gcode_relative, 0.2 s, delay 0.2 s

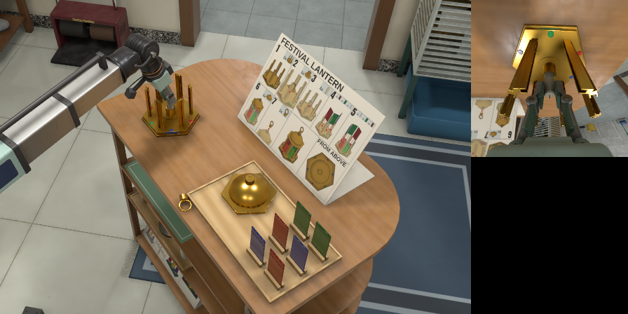R 755 -405 909, 24 -20 -95, 64 77 0, 19. Camera -423 -776 2028, 66 9 -75, 16 -99 2

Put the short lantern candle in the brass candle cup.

G91 G1 X0.1 Y0.0 Z0.4 A0.0 B0.0 C0.0 S29.9
